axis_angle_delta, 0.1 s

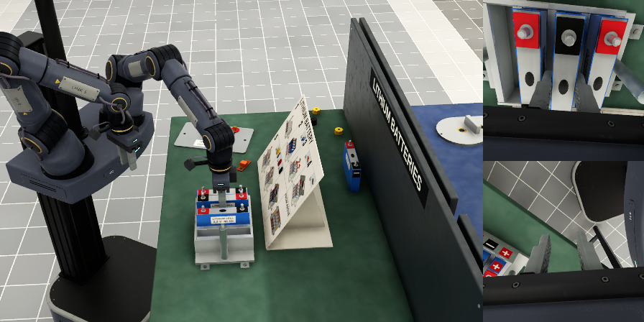R 304 -130 1040, 0 0 -100, -96 29 0, 33. L 590 -75 957, 0 0 -100, -50 87 0, 27. Base. Camera 1271 -1191 2071, -39 70 -60, 89 46 -3

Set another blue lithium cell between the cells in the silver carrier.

right position: 0.0 0.0 0.0; rotation: -0.98 -0.20 -0.01 0.1
left position: -0.1 0.0 -0.7; rotation: 0.57 0.65 -0.51 0.1; gripper: 0.0
base: 0.0 0.0 0.0
